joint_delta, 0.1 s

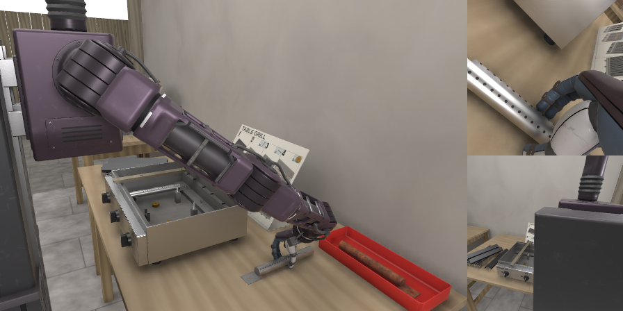R joints 51 21 -75 33 112 -59 -101, 513 -127 -8, 0 0 -100, -3 100 0, 38, tips 12 14 105, 20 65 105, 6 64 105, -8 34 55, -17 32 50. Torso joints 786. Base. Camera -10 -702 537, 49 81 -31, 86 -51 3

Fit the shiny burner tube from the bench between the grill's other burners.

R500501499503498502503491t501505500i499495500m500495500r500500500l499500499
